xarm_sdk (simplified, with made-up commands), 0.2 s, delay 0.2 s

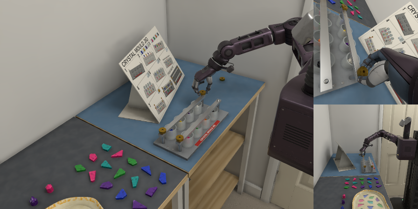R 506 -164 86, 0 0 -100, 64 77 0, 20, tips 13 22 104, 20 55 105, 6 54 105, -9 35 47, -18 35 42. Base. Camera -94 720 759, 58 -58 -57, -73 -68 -6
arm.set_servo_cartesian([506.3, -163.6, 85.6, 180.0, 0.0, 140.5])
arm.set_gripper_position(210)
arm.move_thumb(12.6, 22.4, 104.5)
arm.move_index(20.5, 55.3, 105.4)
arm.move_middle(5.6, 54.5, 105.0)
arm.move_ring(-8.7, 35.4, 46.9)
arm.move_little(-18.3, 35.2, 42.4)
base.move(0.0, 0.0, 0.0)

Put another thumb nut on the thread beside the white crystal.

arm.set_servo_cartesian([506.2, -163.7, 81.5, 180.0, 0.0, 140.5])
arm.set_gripper_position(57)
arm.move_thumb(14.4, 35.4, 101.3)
arm.move_index(19.2, 47.6, 103.3)
arm.move_middle(5.2, 49.5, 103.2)
arm.move_ring(-8.4, 35.1, 47.3)
arm.move_little(-17.9, 35.2, 42.2)
base.move(0.0, 0.1, 0.0)
